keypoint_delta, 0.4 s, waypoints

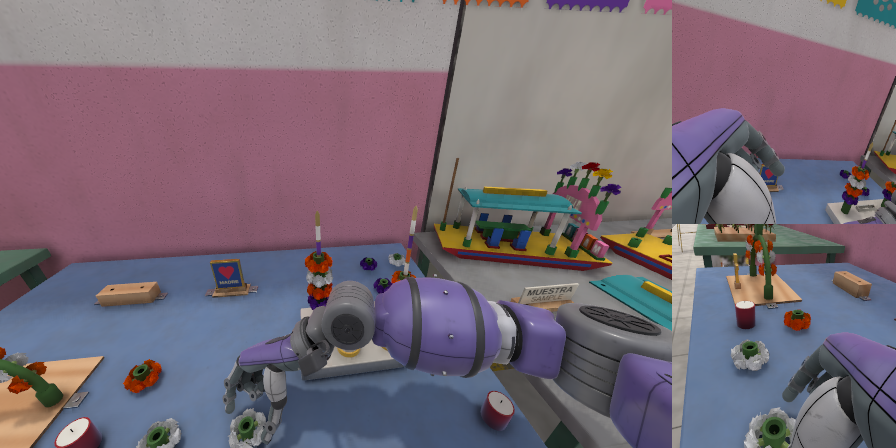R -129 410 195, -25 87 -43, -88 -2 47, 38, tips 15 10 125, 15 83 125, 7 43 75, -10 40 66. L -386 88 61, 74 62 25, 15 21 -97, 42, tips 15 -8 124, 15 -86 125, 7 -44 74, -10 -41 66. Base. Head -6 26. Camera 448, 0 43 90, 100 0 0

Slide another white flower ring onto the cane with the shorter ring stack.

R498516498492500504508500496t500504500i500492500m500500500r500500501 L499501500501500496500498505t500500500i500500500m500500499r500500499 B500500500 E505504
